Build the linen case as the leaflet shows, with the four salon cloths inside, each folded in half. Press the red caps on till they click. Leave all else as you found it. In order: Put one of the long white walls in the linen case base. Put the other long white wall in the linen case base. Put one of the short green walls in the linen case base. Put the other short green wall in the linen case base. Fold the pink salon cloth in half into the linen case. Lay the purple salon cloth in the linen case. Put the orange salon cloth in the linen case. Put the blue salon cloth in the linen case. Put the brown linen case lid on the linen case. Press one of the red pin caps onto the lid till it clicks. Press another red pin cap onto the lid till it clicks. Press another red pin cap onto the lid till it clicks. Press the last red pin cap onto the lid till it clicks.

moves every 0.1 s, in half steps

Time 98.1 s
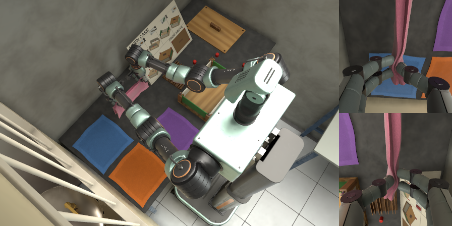C568 R454834436499600501421499561003t500490643i512510644m488511644e526769401 L425834402499600501579502439001t500509643i512490645m488491645e478768340

hold
hold
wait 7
B500496500
B499488500
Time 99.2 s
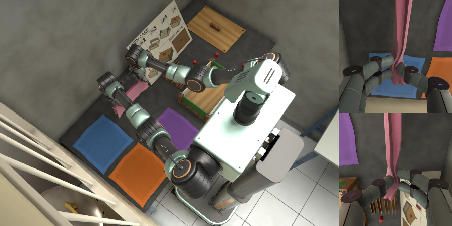C568 R454834437499600501421499561003t500490643i512510644m488511644e526769401 L425834402499600501579502439001t500509643i512490645m488491645e478768341

B498476500
B497464499
B497453499
B496445498
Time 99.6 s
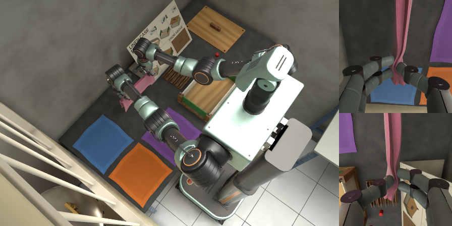C568 R462834446499600501421499561003t500490643i512510644m488511644e535769411 L434834411499600501579502439001t500509643i512490645m488491645e487768351

B495438498
B495435498
B495432499
B494430499
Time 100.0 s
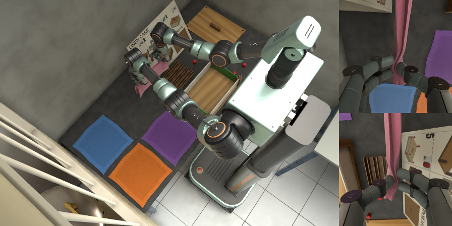C568 R484834470499600501421499561003t500490643i512510644m488511644e554769431 L455834435499600501579502439001t500509643i512490645m488491645e505768371

B494432498
B495436498
B496440498
B496447499
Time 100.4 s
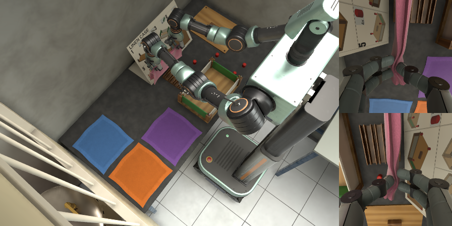C568 R503834490499600501421499562003t500490643i512510644m488511644e573769451 L474834456498600501579502438001t500509643i512490645m488491645e524768391

B496456499
B497467499
B498479499
B499489500
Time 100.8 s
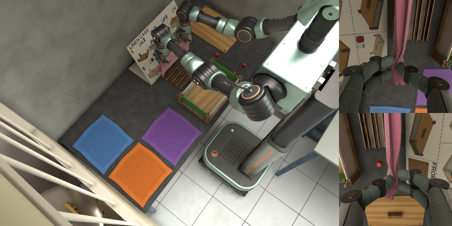C568 R512834499499600501422499562003t500490643i512510644m488511644e583769462 L483834465498600501578502438001t500509643i512490645m488491645e534768402

hold
hold
hold
hold
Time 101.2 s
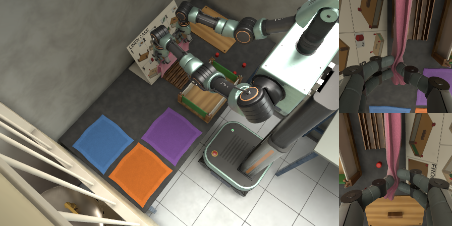C568 R511834498499600501421499562003t500490643i512510644m488511644e583769462 L482834464499600501579502438001t500509643i512490645m488491645e534768403

hold
hold
hold
hold
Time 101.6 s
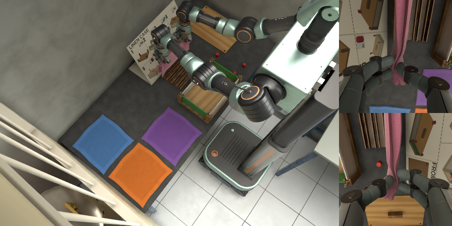C568 R512834499499600501422499562003t500490643i512510644m488511644e584769462 L483834465499600501579502438001t500509643i512490645m488491645e535768403

hold
hold
hold
hold
R511500497497500501500 L510500494502500496500
